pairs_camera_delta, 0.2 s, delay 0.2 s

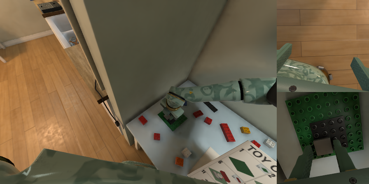R 173 132 624, 6 55 83, 59 65 -48, 39. L -331 619 599, -33 67 67, -40 -74 54, 110. Base. Camera 1362, 0 -59 -81

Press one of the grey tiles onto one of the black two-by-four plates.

R: position x=-2 y=+3 z=+0 rotation rx=-2.5 ry=-2.8 rz=+2.1 | L: position x=+0 y=+0 z=+0
